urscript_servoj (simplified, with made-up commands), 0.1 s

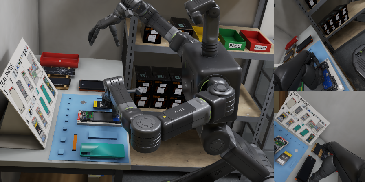R joints 120 57 -73 118 -96 97 -120, 451 -225 253, 0 0 -100, 100 0 0, 96, tips 15 -12 123, 21 106 124, 4 106 125, -13 107 122, -28 104 102. L joints 90 32 -86 110 93 -56 -17, 404 -18 15, 0 0 -100, 4 100 0, 3, tips 18 -33 106, 19 -58 108, 7 -44 67, -9 -41 60, -21 -40 55. Torso joints 194. Base. Camera 548 1324 886, -15 -86 -48, -99 11 11
right: servoj([2.0938, 0.9965, -1.2806, 2.0620, -1.6693, 1.6937, -2.1027])
right: rq_move(0)
right: set_thumb([0.015, -0.012, 0.123])
right: set_index([0.021, 0.106, 0.124])
right: set_middle([0.004, 0.106, 0.125])
right: set_ring([-0.013, 0.107, 0.122])
right: set_little([-0.028, 0.104, 0.102])
left: servoj([1.5731, 0.5548, -1.5038, 1.9213, 1.6298, -0.9746, -0.2991])
left: rq_move(247)
left: set_thumb([0.018, -0.033, 0.106])
left: set_index([0.019, -0.058, 0.108])
left: set_middle([0.007, -0.044, 0.067])
left: set_ring([-0.009, -0.041, 0.060])
left: set_little([-0.021, -0.040, 0.055])
set_torso([0.194])
set_base([0.000, 0.000, 0.0000])

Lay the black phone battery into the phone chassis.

left: servoj([1.5739, 0.5548, -1.5031, 1.9207, 1.6312, -0.9755, -0.2998])
left: rq_move(244)
left: set_thumb([0.017, -0.033, 0.106])
left: set_index([0.019, -0.060, 0.108])
left: set_middle([0.007, -0.044, 0.072])
left: set_ring([-0.009, -0.040, 0.063])
left: set_little([-0.021, -0.040, 0.056])
